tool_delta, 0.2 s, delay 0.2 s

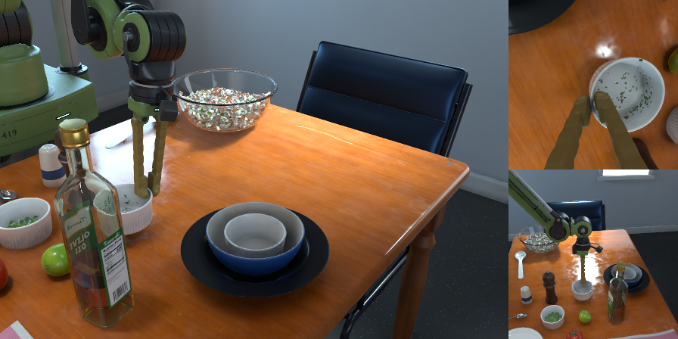R -182 446 735, -12 99 -11, -73 -16 -66, 3. Camera 523, 0 49 87, 100 0 0

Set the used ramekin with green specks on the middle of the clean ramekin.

R551485440500500500497
